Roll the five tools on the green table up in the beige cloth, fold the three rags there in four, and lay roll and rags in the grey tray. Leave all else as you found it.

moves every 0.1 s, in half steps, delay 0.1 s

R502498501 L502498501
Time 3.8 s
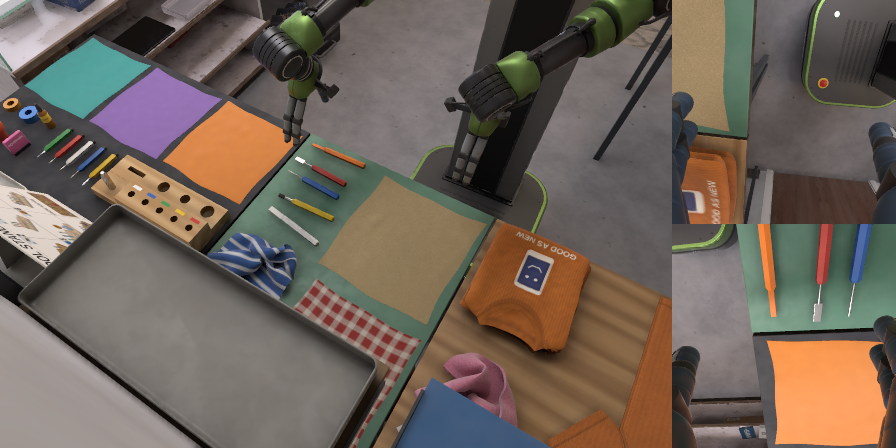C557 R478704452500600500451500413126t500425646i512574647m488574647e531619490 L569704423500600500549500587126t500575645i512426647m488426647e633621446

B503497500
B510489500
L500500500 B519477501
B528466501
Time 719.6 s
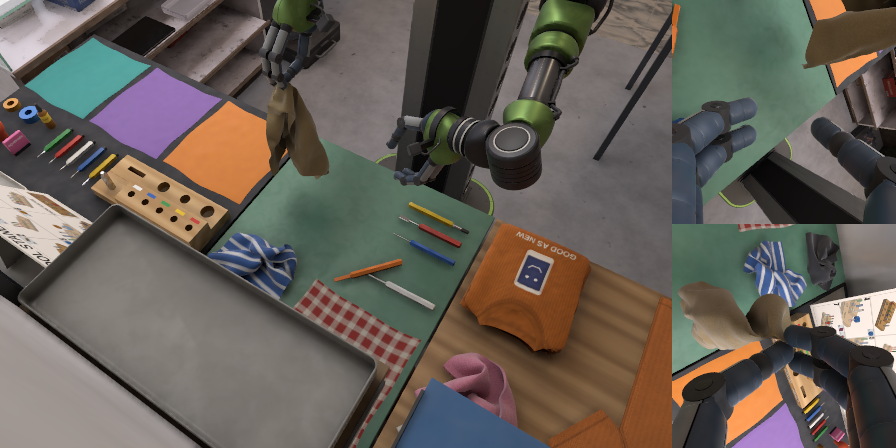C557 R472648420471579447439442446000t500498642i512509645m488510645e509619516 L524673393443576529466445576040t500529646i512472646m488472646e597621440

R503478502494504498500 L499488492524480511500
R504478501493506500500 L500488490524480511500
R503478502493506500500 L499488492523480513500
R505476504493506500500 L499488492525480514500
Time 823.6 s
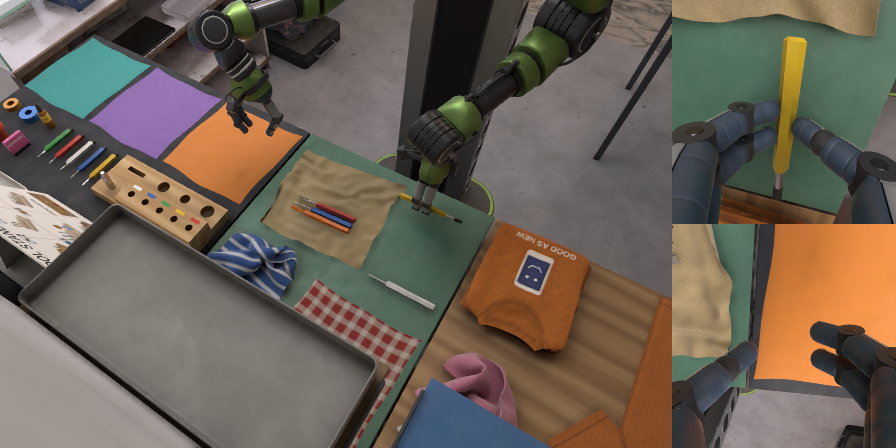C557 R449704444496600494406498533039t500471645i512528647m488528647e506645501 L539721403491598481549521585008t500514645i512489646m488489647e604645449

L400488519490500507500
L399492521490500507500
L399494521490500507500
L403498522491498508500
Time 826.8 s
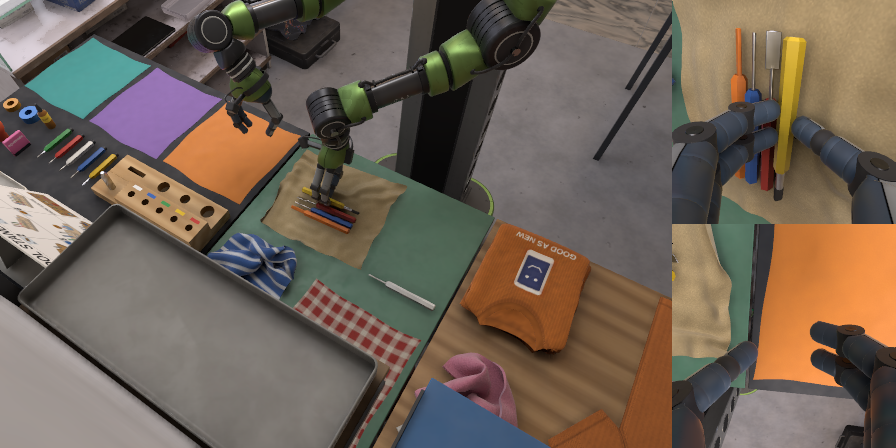C557 R449704444496600494406498533039t500471645i512528647m488528647e506645501 L487728413479591463543542580008t500514645i512489646m488489646e570640438

hold
hold
Lt500490497i500509497m500509497
Lt500496499i500504499m500504499
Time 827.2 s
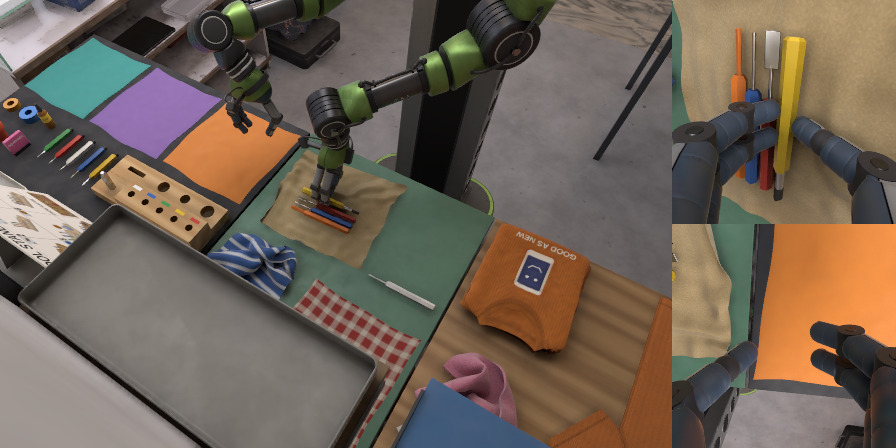C557 R449704444496600494406498533039t500471645i512528647m488528647e506645501 L487728413479591463543542580008t500514645i512489646m488489646e570640438

Lt500501500i500499500m500499500
Lt500502500i500498500m500498500
Lt500503500i500497500m500497500
Lt500503500i500496500m500497500
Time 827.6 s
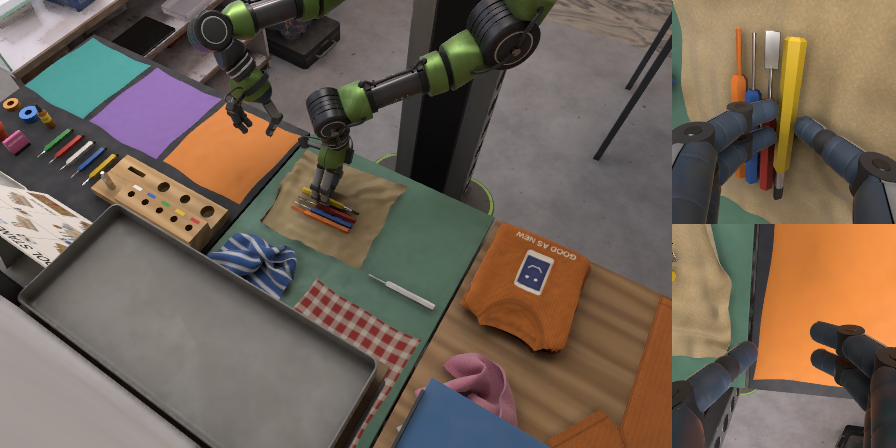C557 R449704444496600494406498533039t500471645i512528647m488528647e506645501 L487728412479591463543542580013t500517645i512487647m488487647e570640438

Li500495500m500495500
Lt500501500
hold
Lt500501500
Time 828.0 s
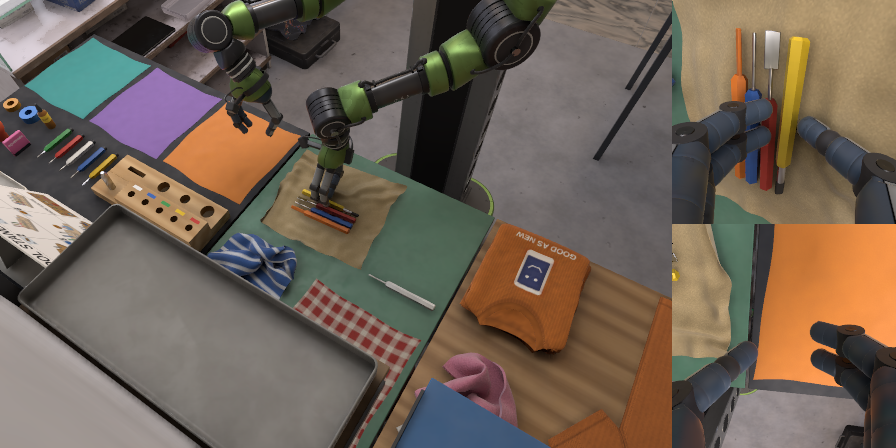C557 R449704444496600494406498533039t500471645i512528647m488528647e506645501 L487728413479591463543542580019t500519645i512482647m488482647e570640438

hold
hold
L506484505
L510470507
L512462507
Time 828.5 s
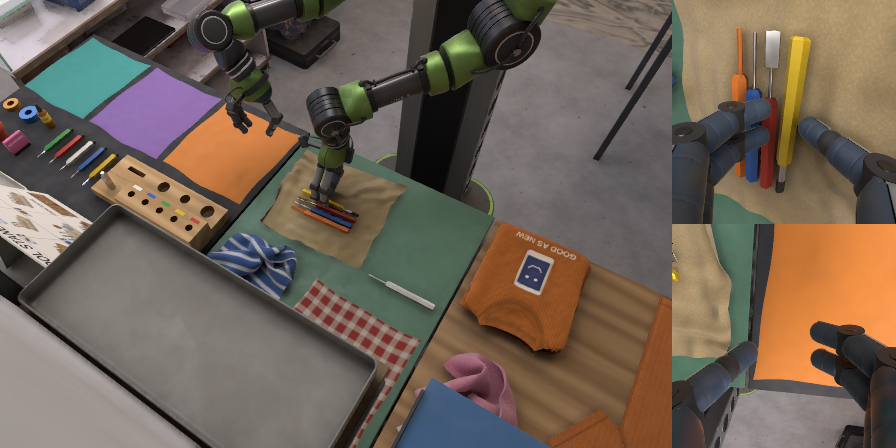C557 R449704444496600494406498533039t500471645i512528647m488528647e506645501 L488725413479591463543542580021t500520645i512482647m488482647e572641438

L514466501
L518472486502500497500
L525478467508502493500
L538484441512502491500
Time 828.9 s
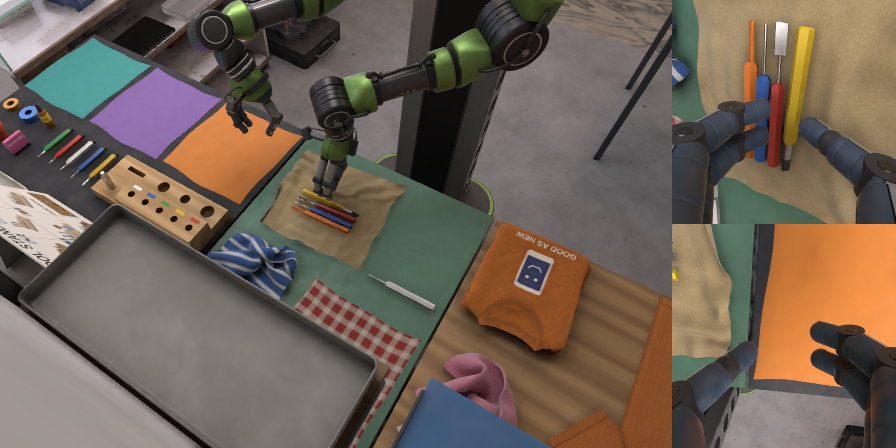C557 R449704444496600494406498533039t500471645i512528647m488528647e506645501 L491720411481592465543540581021t500520645i512482647m488482647e575642438

L552486419512502491500
L562488402512502491500
L569490392512504491500
L569492392512504491500
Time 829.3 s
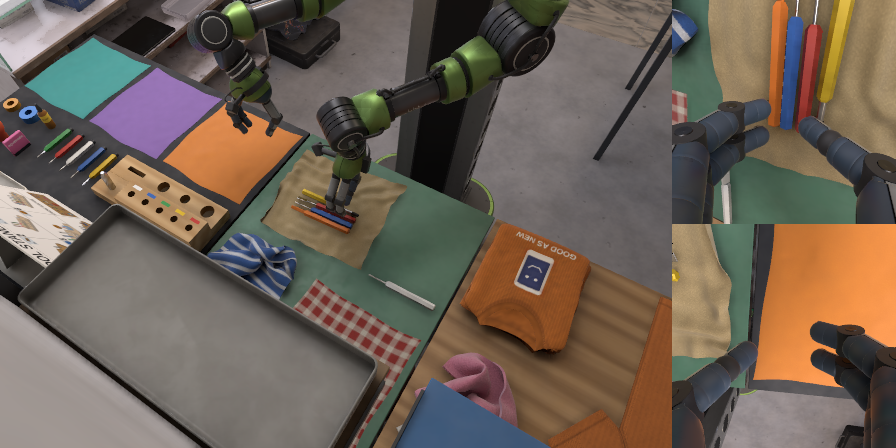C557 R449704444496600494406498533039t500471645i512528647m488528647e506645501 L500718396485595472547532582021t500520645i512482647m488482647e576642434

L567494398510504493500
L560496408510502493500
L556498417510500493500
L552502424509500492500
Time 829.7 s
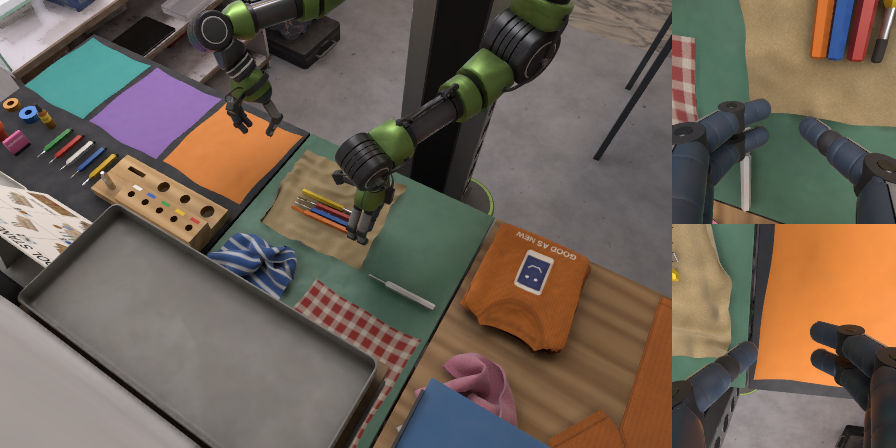C557 R449704444496600494406498533039t500471645i512528647m488528647e506645501 L511718379488597480550524584021t500520645i512482647m488482647e576640427

L551502426509500492500
L552504429510502493500
L550506430510502493500
L549508432510502493500
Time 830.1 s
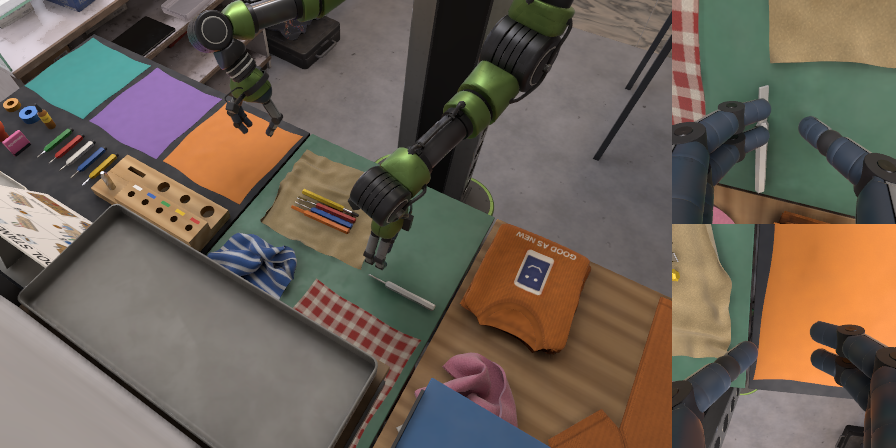C557 R449704444496600494406498533039t500471645i512528647m488528647e506645501 L520719366492599486551516584021t500520645i512482647m488482647e573638419

L550510435510500493500
L547510435510500493500
L544512443509500494500
L530508460506500495500
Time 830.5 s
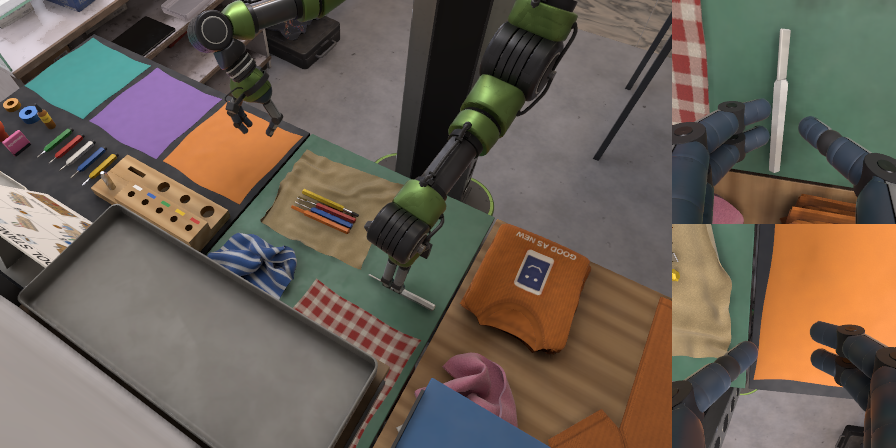C557 R449704444496600494406498533039t500471645i512528647m488528647e507645501 L528721355496600493552509585021t500520645i512482647m488482647e570633408

hold
hold
L503498502
hold
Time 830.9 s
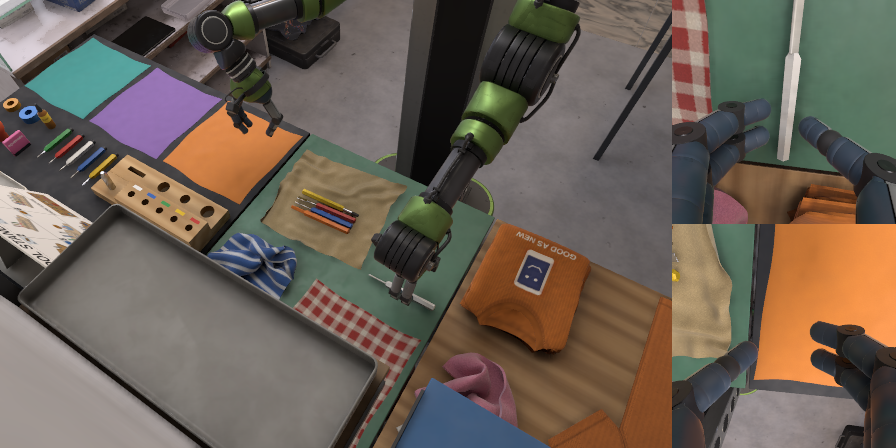C557 R449704444496600494406498533039t500471645i512528647m488528647e507645501 L530722353497600494552507585021t500520645i512482647m488482647e569631405

hold
hold
L507516498499500502500t500499500
L511530496
L511538496500498500500
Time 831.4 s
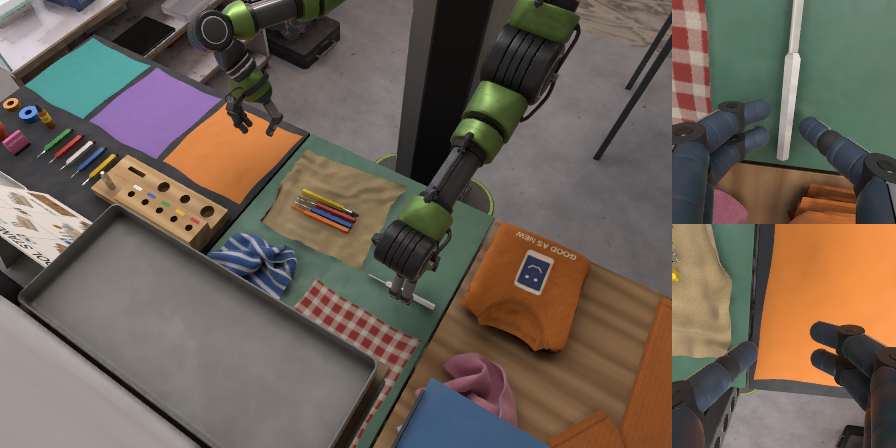C557 R449704444496600494406498533039t500471645i512528647m488528647e507645501 L530723352497600494552507585020t500519645i512482647m488482647e569630404

L506532499504498498500
L502526501505500496500
L502518501508500496500
hold
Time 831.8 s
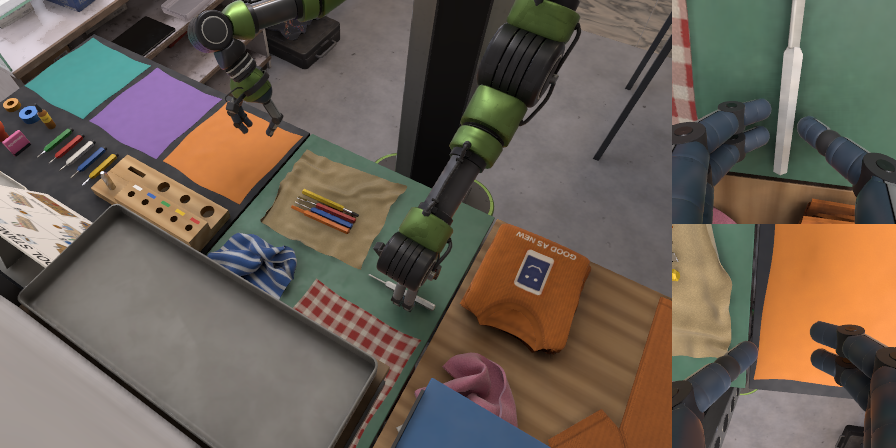C557 R449704444496600494406498533039t500471645i512528647m488528647e507645501 L531729352498600496551505586020t500519645i512482647m488482647e564624397

hold
hold
Lt500501501
L502502504
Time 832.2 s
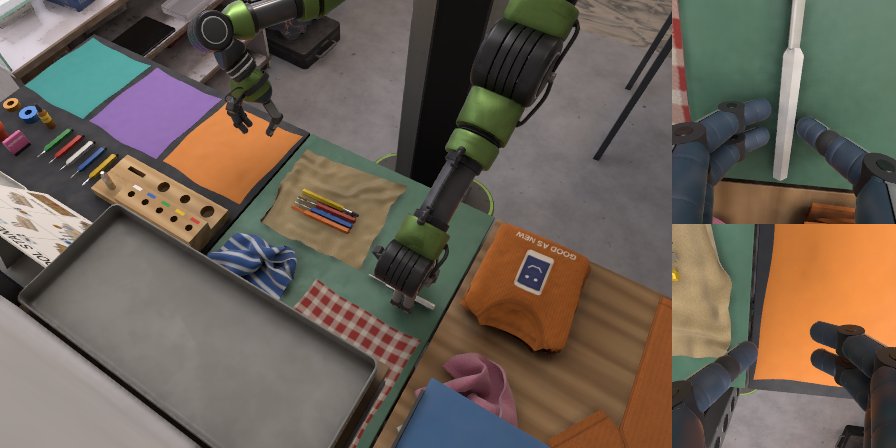C557 R449704444496600494406498533039t500471645i512528647m488528647e507645501 L531730352499600498551502586019t500518645i512482647m488482647e562621394

Lt500497501i500505500m500505500
Lt500496500
Lt500495500i500505500m500505500
Lt500495500i500506500m500506500
Lt500495500i500506500m500505500
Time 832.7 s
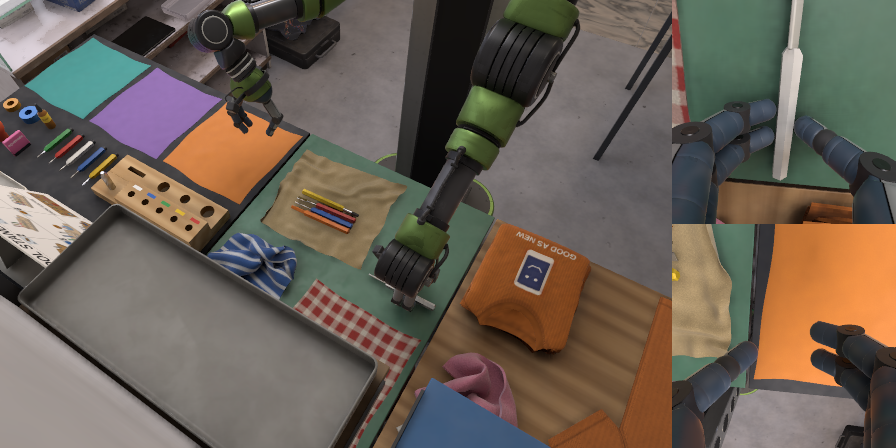C557 R449704444496600494406498533039t500471645i512528647m488528647e506645501 L531730352499600498551502586012t500515645i512486647m488486647e562621394

Lt500498499i500502499m500502499
Lt500493496i500505497m500505497
Lt500488495i500508496m500508496
Lt500487495i500509496m500509496
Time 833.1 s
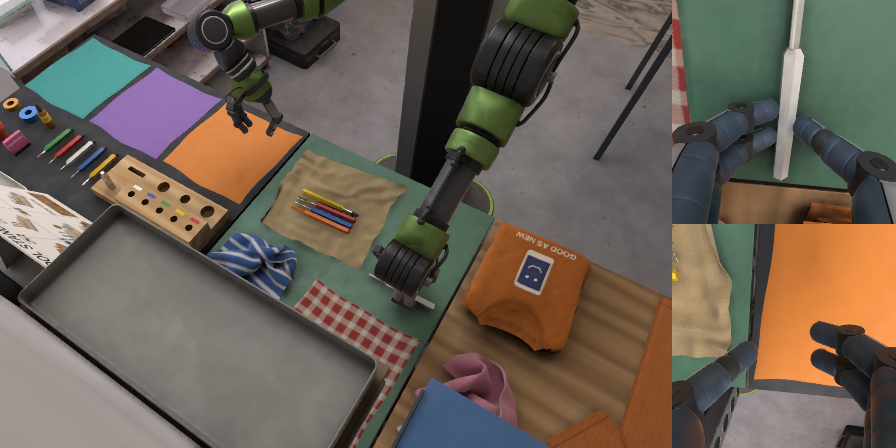C557 R449704444496600494406498533039t500471645i512528647m488528647e506645501 L531730352499600498551502586010t500515645i512488647m488488647e562621394

hold
hold
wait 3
L502492501497500500500
L500482503496500502500
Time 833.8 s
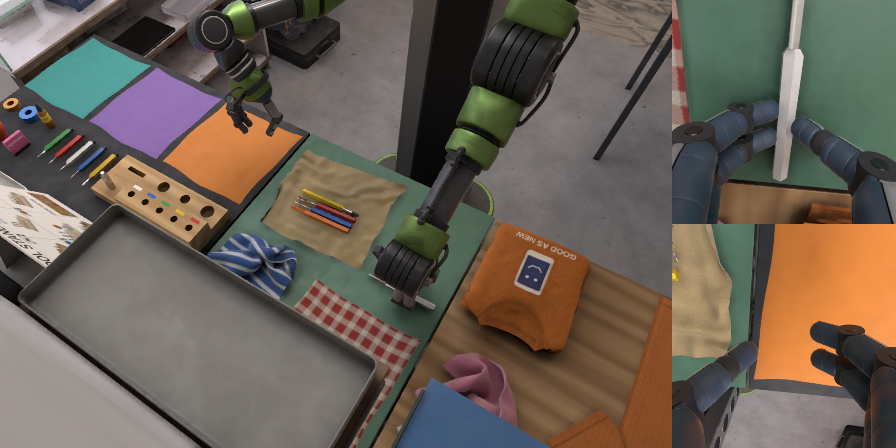C557 R449704444496600494406498533039t500471645i512528647m488528647e507645501 L531730352499600498551502586009t500514644i512488646m488488646e562621394

L502472504493500502500
L501468506494500505500
L500472507492500504500
L496474509494498505500
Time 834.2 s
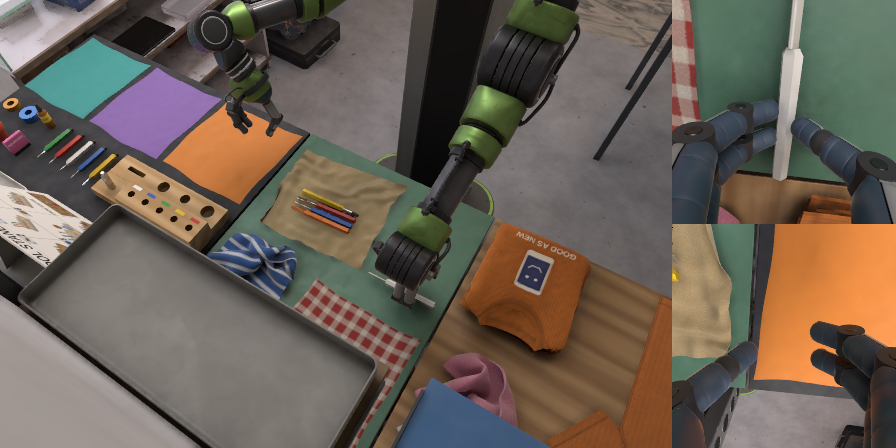C557 R449704444496600494406498533039t500471645i512528647m488528647e507645501 L531726352497600495551506586008t500514645i512488646m488488646e569630403

L490478517493498502500
L479478527495498504500
L464482548495500504500
L449482564494498505500
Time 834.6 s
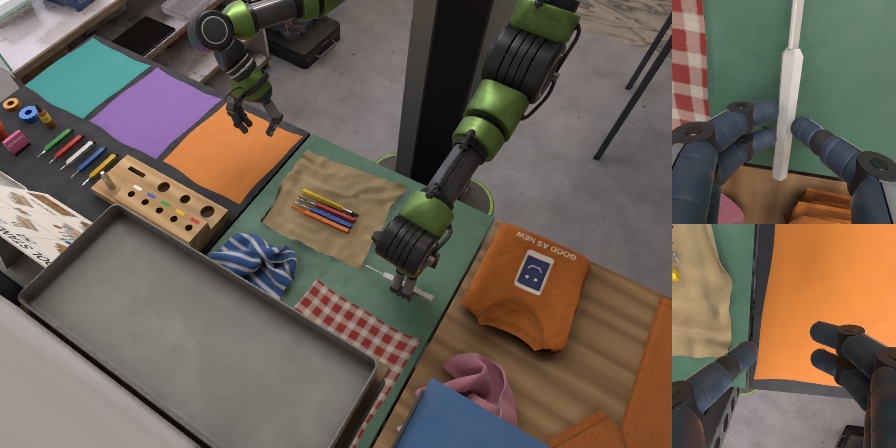C557 R449704444496600494406498533039t500471645i512528647m488528647e507645501 L528722355496599491550510586008t500514645i512488646m488488646e571634410

L437484580494498505500
L429484587494498505500
L431488588495500504500
L432492586495500504500
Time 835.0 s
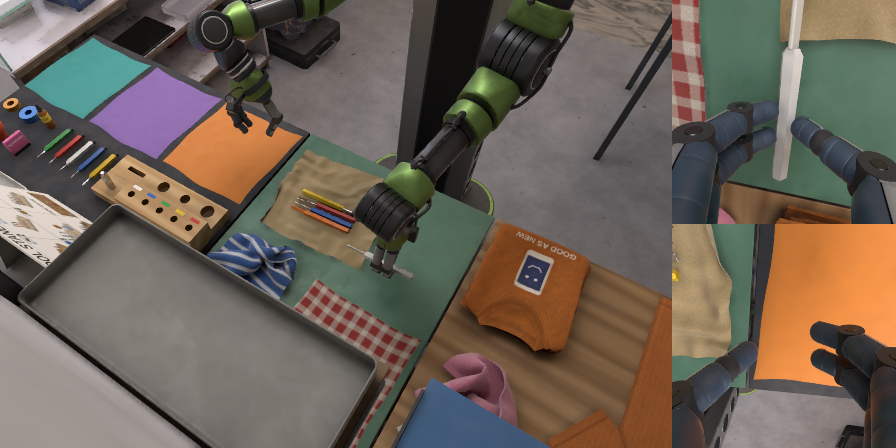C557 R449704444496600494406498533039t500471645i512528647m488528647e507645501 L517719368493599487549515586008t500514645i512488646m488488646e572637420

L436498584499498502500
L436500584503498500500
L438504586506498499500
L436504587507498498500
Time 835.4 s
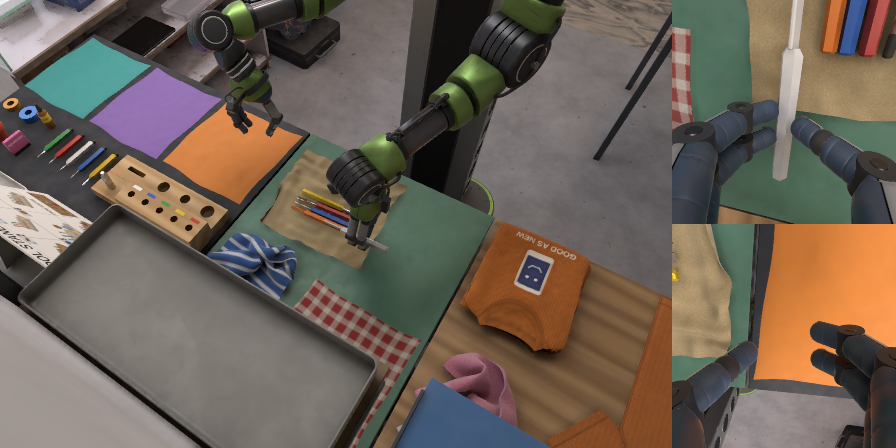C557 R449704444496600494406498533039t500471645i512528647m488528647e506645501 L505719383493599486548516586008t500514645i512488646m488488646e568637424

L439506584507498498500
L444508578507498498500
L456510562508498499500
L468510546508498499500
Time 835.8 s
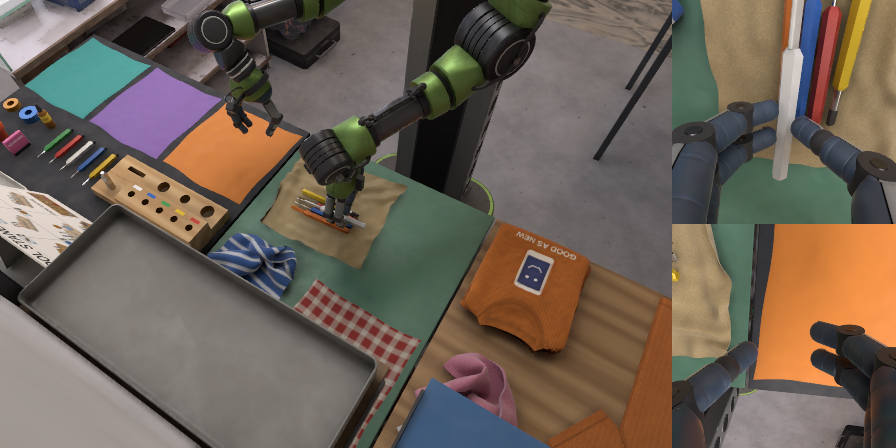C557 R449704444496600494406498533039t500471645i512528647m488528647e506645501 L495720397495599489547512587008t500514645i512488646m488488646e561635426

L479510527507498498500
L490512513507498498500
L495514506507500498500
L499518502507500498500
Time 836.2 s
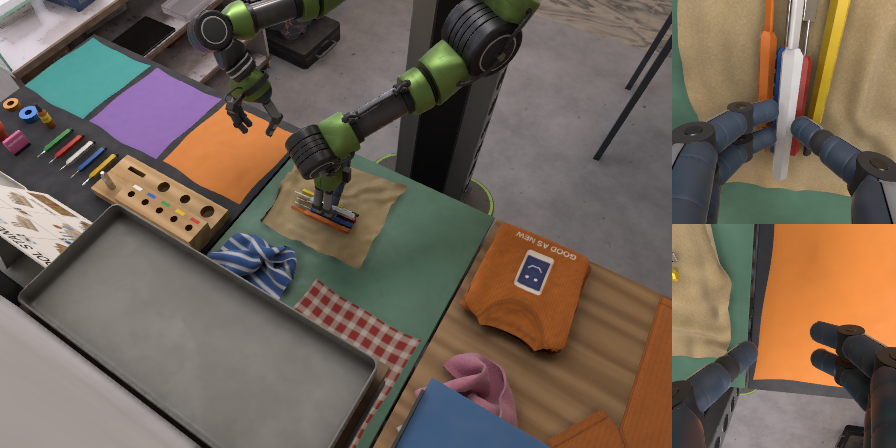C557 R449704444496600494406498533039t500471645i512528647m488528647e506645501 L491722402497600493547507588008t500514645i512488646m488488646e556632424

L499520502507500498500
L500518500
L502512501504500498500
hold
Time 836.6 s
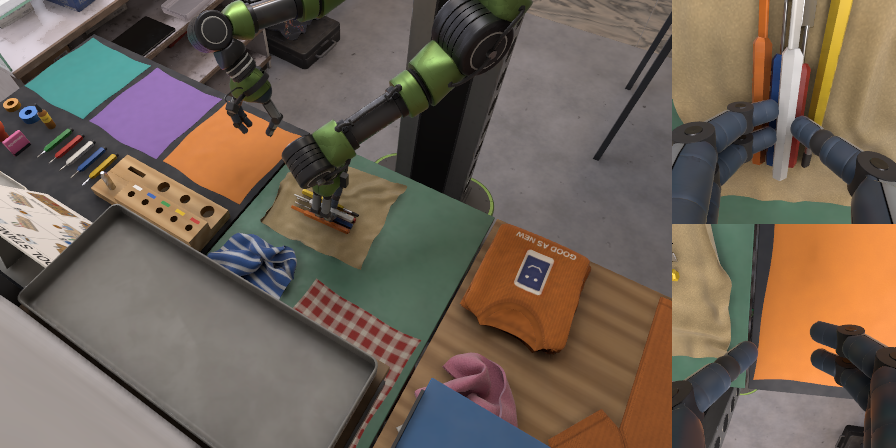C557 R449704444496600494406498533039t500471645i512528647m488528647e507645501 L490726402499600497547503588008t500514645i512488646m488488646e551629422

hold
hold
hold
hold
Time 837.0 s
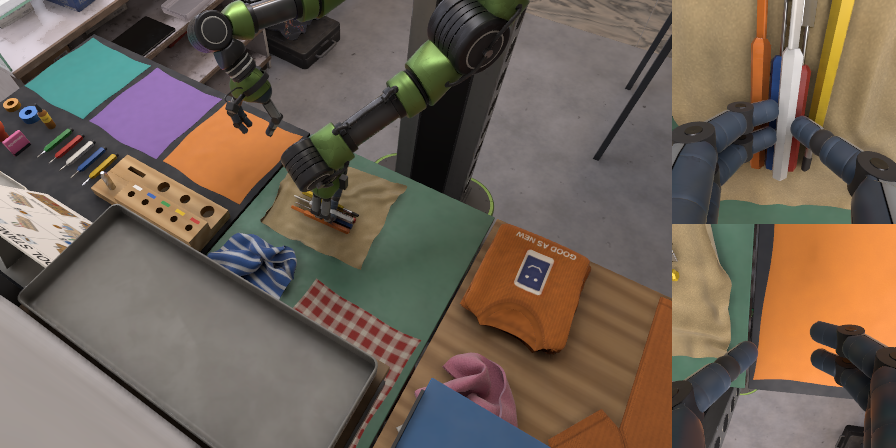C557 R449704444496600494406498533039t500471645i512528647m488528647e507645501 L490726402499600498547502588008t500514645i512488646m488488646e551628421

hold
Lt500492497i500507497m500507497
Lt500497499i500502499m500502499
Lt500501500i500499500m500499500
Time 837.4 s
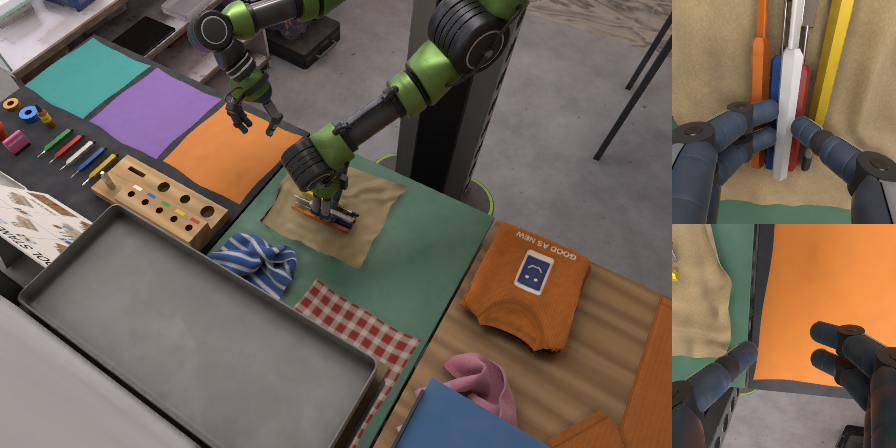C557 R449704444496600494406498533039t500471645i512528647m488528647e507645501 L490726402499600498547502588009t500514645i512487646m488488646e551628421

Lt500502500i500498500m500498500
Lt500503500i500498500m500498500
hold
Lt500501500i500498500m500498500
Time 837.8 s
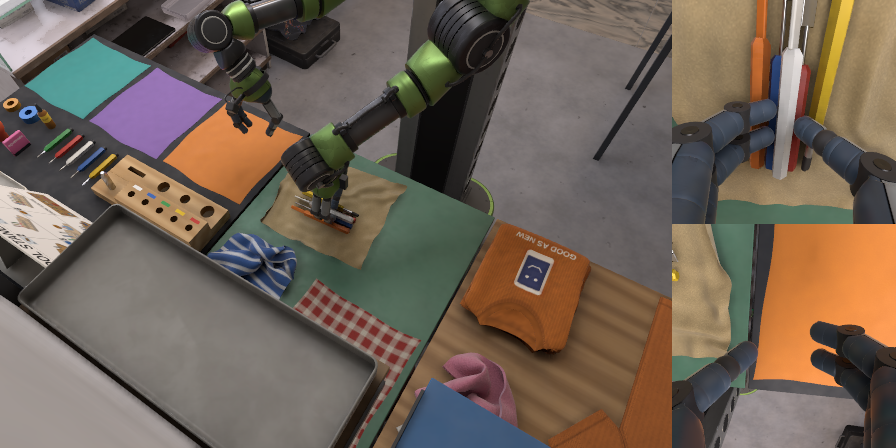C557 R449704444496600494406498533039t500471645i512528647m488528647e507645501 L490726402499600498547502588014t500517645i512485647m488485647e551628421

Li500498500m500498500
hold
Lt500501501
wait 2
R502500494500502500500t500501500i500498500m500498500 L502490501498500503500i500499500m500499500
R501500488501502498500t500506499i500494499m500495499 L503480500495500504500
R502502481501504498500t500502500i500498500m500498500 L504472501492500504500
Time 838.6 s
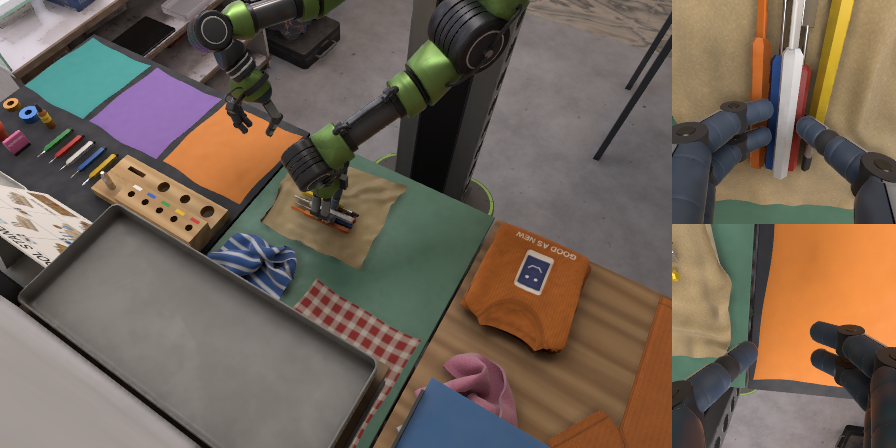C557 R449704444496600494406498533039t500471645i512528647m488528647e506645501 L490726402499600497547503588018t500518646i512483647m488483647e551629422

R501502478t500507498i500494498m500494498 L504470501492500504500
R501504478503504500500t500499500i500499500m500500501 L504474501492500504500
R500504477503504500500t500505499i500496499m500496499 L506480499494498505500
R503504477t500498501i500502501m500501501 L505486496495488504500
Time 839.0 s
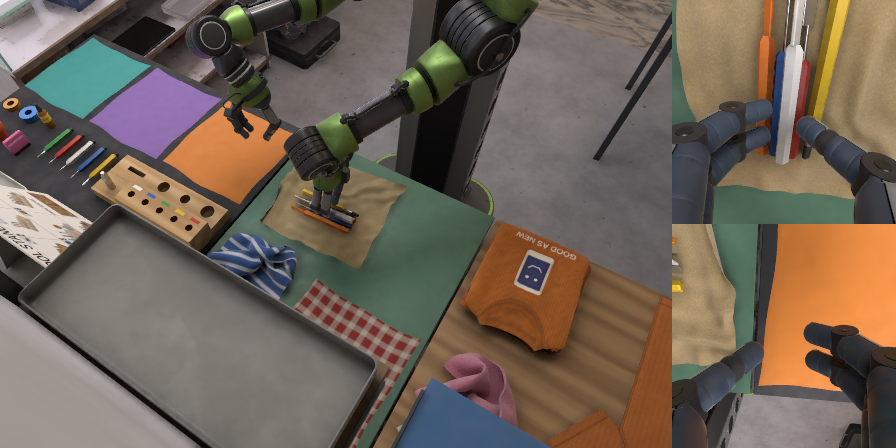C557 R449705440497600496406499535030t500476644i512523646m488523646e503645499 L491721402496600492546509588018t500518646i512483647m488483647e558634426

R504506475500504500500 L506490495498478503500
R506506472i500502501 L507492490500472503500
R505508471500504500500i500501500 L510494487503470502500
R506508469500504500500 L510494483503470502500
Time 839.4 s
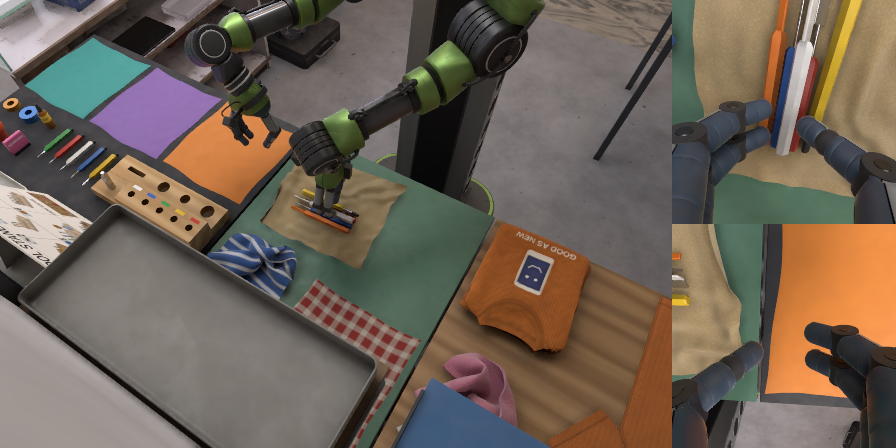C557 R449706436497600496407499537031t500475645i512524647m488523647e502645498 L491720401496599490537510592018t500518646i512483647m488483647e561635426

R507510468500504500500 L512494481503468502500
R508512466500504500500 L514494478502468504500
R508512466 L515494476500468503500
R510512467500504500500 L515494474500470503500
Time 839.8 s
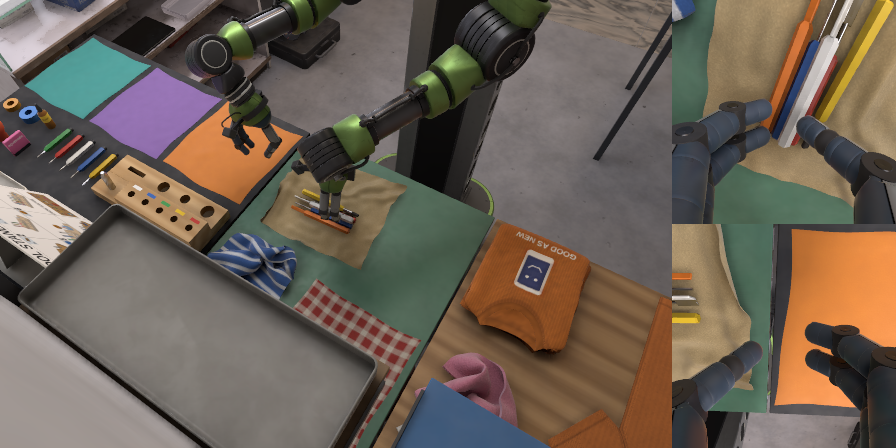C557 R450708429497600497408499539032t500475645i512524646m488523647e499645495 L493719397496600492517509598018t500518646i512483647m488483647e565637426

R511512466498504499500 L515496474502470501500
R511512466498504499500 L515496474503470502500
R511512466500504500500 L515496474502470504500
R510512467500504500500 L513496472502470504500
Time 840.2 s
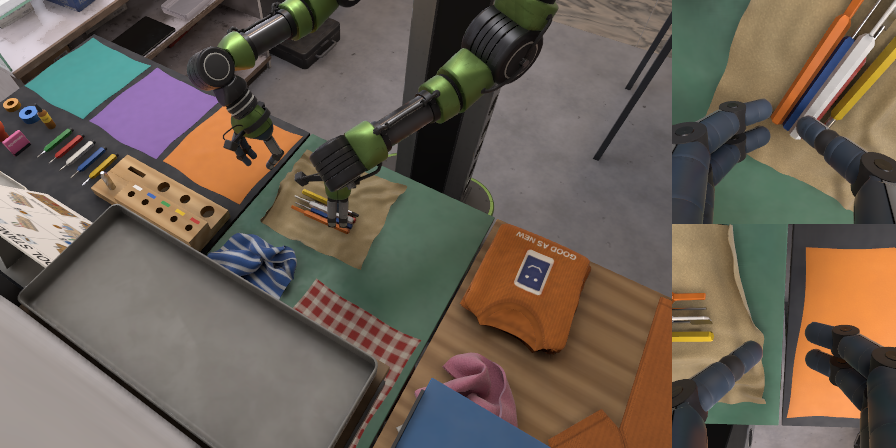C557 R451710423498600497409499541032t500475645i512524646m488523647e497645493 L495718393496600492498508600018t500518646i512483647m488483647e568638425

R511512468 L514496475500468503500
R510512470500504500500 L513498477502468501500
R510512470 L510500480502468501500
R509512472500504500500 L509500479502470501500
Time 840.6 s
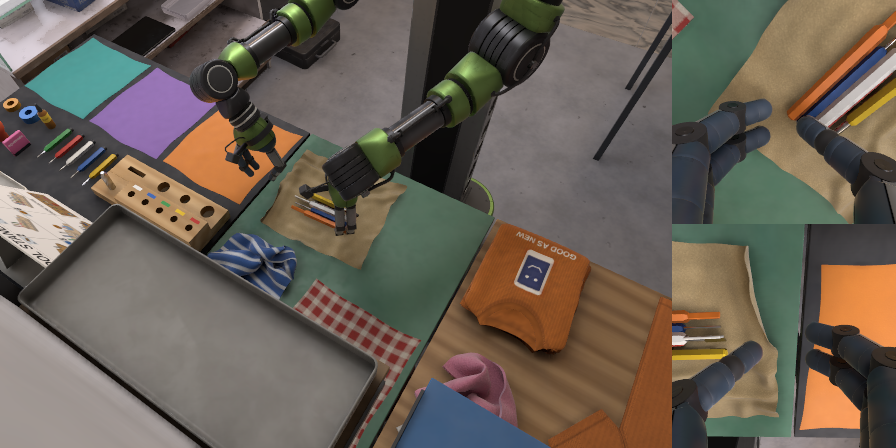C557 R453713418498600498410499543032t500475645i512524646m488523647e495644490 L497718388497600492479507598018t500518646i512483647m488483647e571638424

R509510472 L509500482502468501500
R509510474500502500500 L508500483502468501500
R511510476502502501500 L508500483503468500500
R511510476 L506502485501468498500
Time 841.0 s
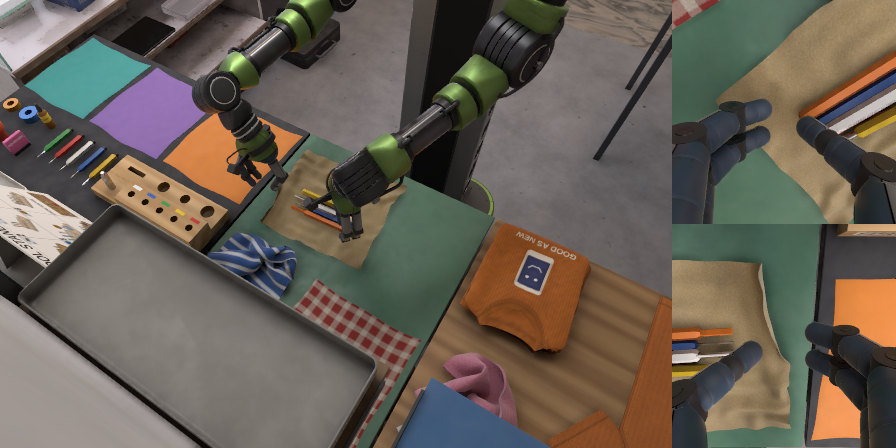C557 R454715413498600498410499545032t500475645i512524646m488523647e493644487 L498718385498600493461505592018t500518646i512483647m488483647e573639424

R509510474502502501500 L506502485501468498500
R509510474502502501500 L508504486501468498500
R508512476 L508504486503468500500
R510510477502502501500 L508506486503468500500
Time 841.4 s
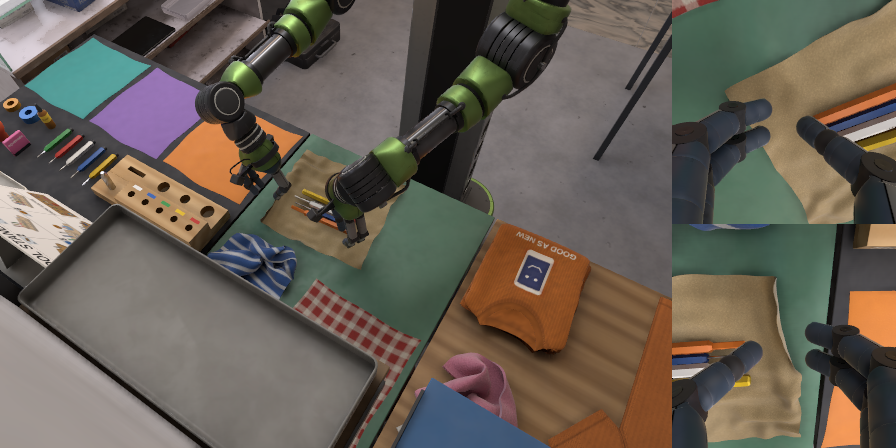C557 R456717408497600500411498546032t500475645i512524646m488523647e492643484 L499718382500600494444505583018t500518646i512483647m488483647e574639424

R510510477 L506506485503468500500
R510510477502502501500 L505508486501468498500
R509510479 L505508486501466498500
R510510477501504498500 L505508486501466498500
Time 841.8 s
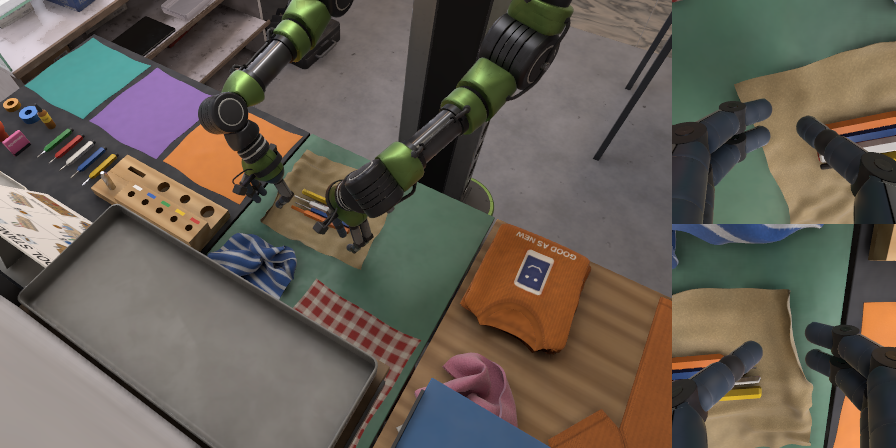C557 R457719404496600501412497547032t500475645i512524646m488523647e491643481 L500720379502600496429504571018t500518646i512483647m488483647e575639424

R510510480 L505508486503468500500
R510512480502504501500 L504508488503468500500
R509510482502502501500 L503510490503470500500
R507506488 L503506492500478500500
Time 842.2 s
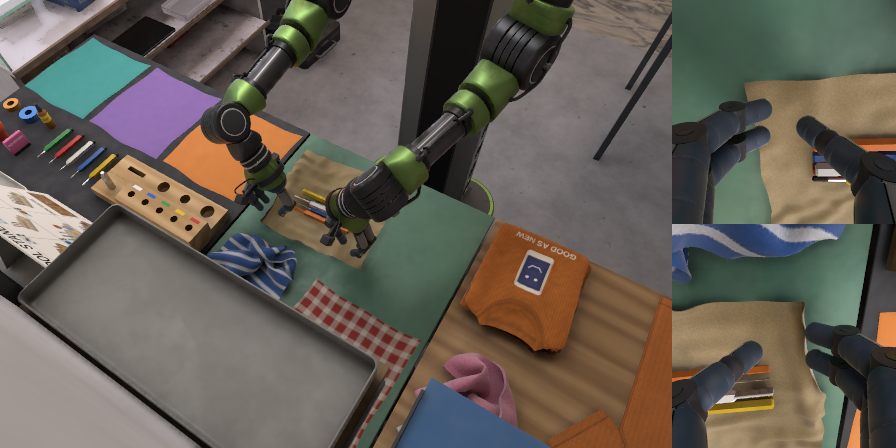C557 R458722400497600502413496548032t500475645i512524646m488523647e489642478 L501722377503600499417503555018t500518646i512483647m488483647e575639423

hold
hold
R502498501
hold
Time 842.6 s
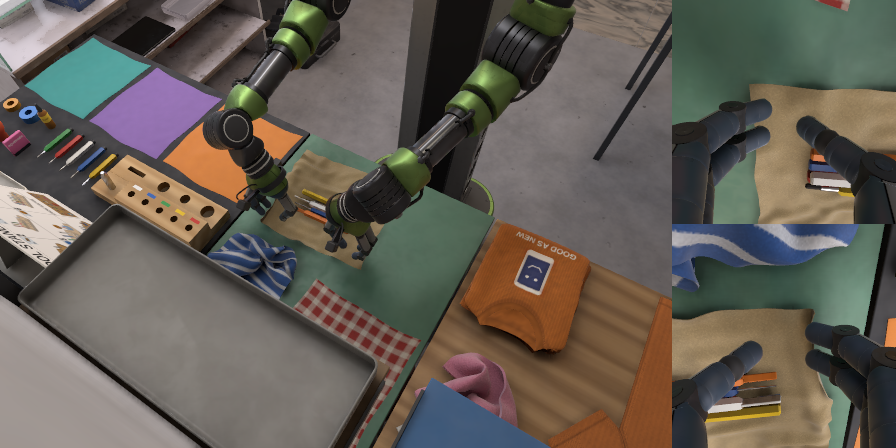C557 R459722399497600502413496549032t500475645i512524646m488523647e489642477 L501722376503600499413503549018t500518646i512483647m488483647e576640424

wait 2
R496502502 L500504500t500508500i500492500m500492500
R491504506 L500508500
R487508508 L500512500
R487508508 L502512501i500497500m500497500
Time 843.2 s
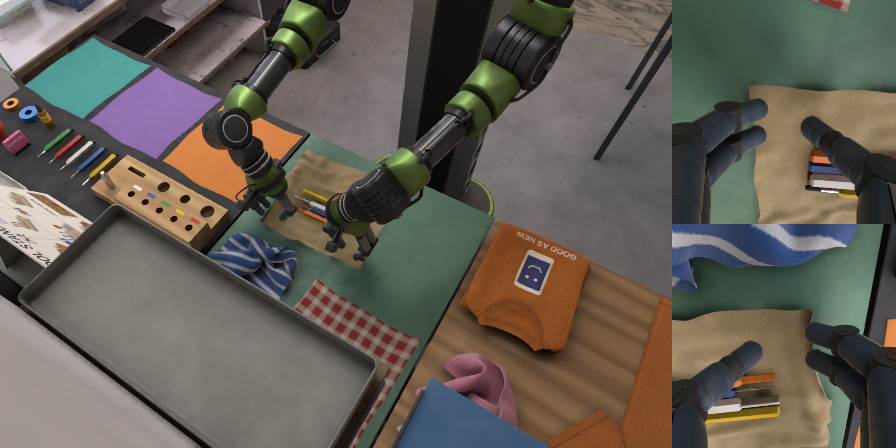C557 R458723399497600502413496549032t500475645i512524646m488523647e488642477 L501723376503600499413503549031t500525646i512477647m488477647e575639423

R488510506498500499500 L502514501
R491510506 L502514501
R494510505 L502514501
R495512504 L502512501
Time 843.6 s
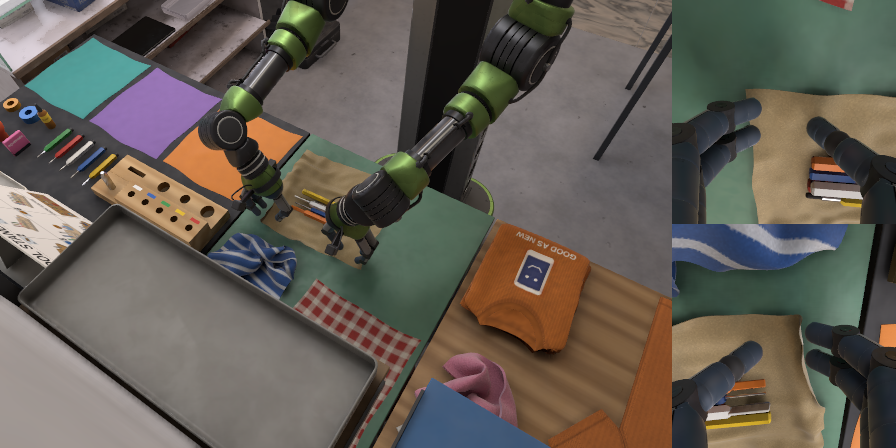C557 R456725400498600502413497549032t500475645i512524646m488523647e487641476 L501726376503600499413503549034t500526646i512475647m488475647e574639422

R499512502 L503512502
R500514500 L502512501
R502514501 L502512501
R502514501 L502512501
